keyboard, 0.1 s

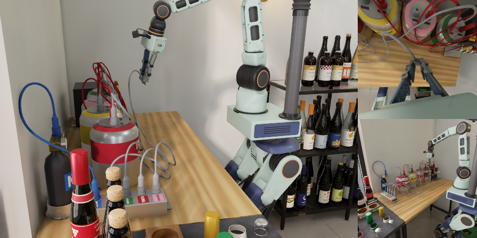R -144 247 1429, -28 95 12, -56 -27 79, 16. Base. Camera 551, 0 29 96, 100 0 0

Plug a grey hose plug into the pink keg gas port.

> a16 r6 s11 k3 e2 j3 x16
